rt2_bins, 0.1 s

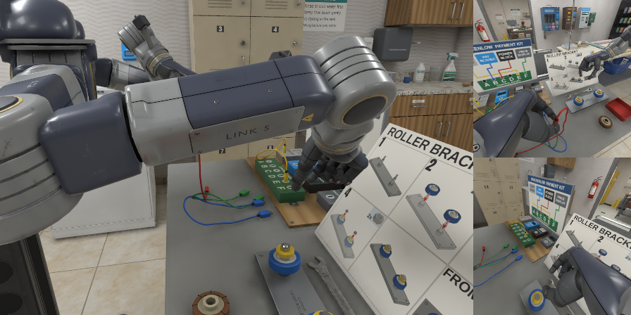R 435 -400 215, -16 44 -88, 94 34 0, 15, tips 15 26 124, 15 68 125, 7 44 74, -10 40 66, -21 39 60. L 313 -123 278, -15 -54 -83, -96 27 0, 1, tips 14 -36 125, 16 -58 127, 6 -45 65, -10 -42 58, -22 -41 52. Base. Camera 148 -778 426, 37 86 -35, 92 -39 0

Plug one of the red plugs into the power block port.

0 128 128 128 128 128 128 216 128 128 128 128 128 128 128 128 128 128 128 128 128 128 128 130 129 137 124 129 128 255 128 128 128 128 128 128 128 128 128 128 128 128 128 128 128 128 128 128
